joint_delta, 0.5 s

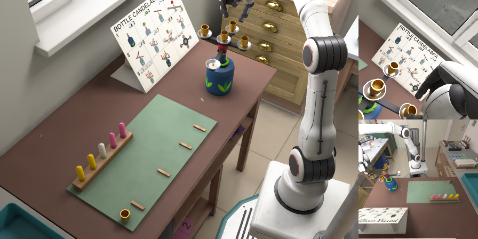R joints 59 16 67 4 91 -83, 470 -451 1068, 1 1 -100, 100 -8 1, 22, tips 21 36 176, 22 97 178, 9 62 105, -14 57 94, -30 55 85. Torso joints 321. Camera 188 834 1934, 24 -62 -75, -93 -37 1

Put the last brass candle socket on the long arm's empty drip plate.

R425382596484497548499t500500500i500500500m500499500r500500500l500500500
